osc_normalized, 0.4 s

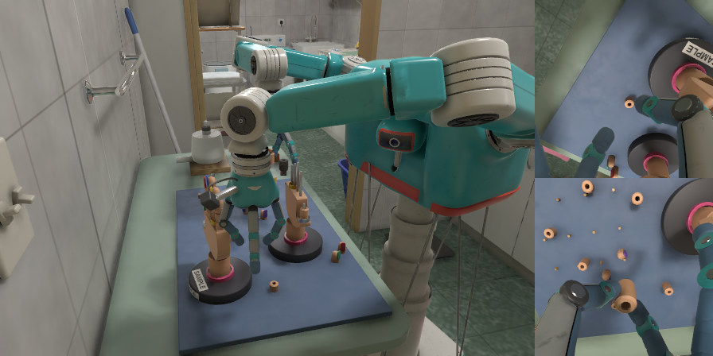R 404 -98 194, 0 0 -100, 91 42 -1, 12, tips 0 -13 123, 76 0 122, 0 13 123, -80 0 120. L 569 191 169, 0 0 -100, 93 -36 0, 30, tips 0 22 123, 96 0 108, 0 -21 123, -96 0 108. Base. Camera 767 699 526, -37 -83 -41, -91 41 -1

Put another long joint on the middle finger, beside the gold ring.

[0.019, 0.499, 0.330, -0.006, 0.008, -0.110, 1.00, 0.000, 0.000, 0.000, 0.000, 0.000, 0.000, 0.000, 0.000, 0.000, 0.000, 0.000, 0.000, 0.000, 0.000, 0.000, 0.000, 0.000, 0.000, 0.52, 0.000, 0.000, 0.000, 0.000, 0.000, 0.000, 0.000, 0.000, 0.000, 0.000, 0.000, 0.000, 0.000, 0.000, 0.000]
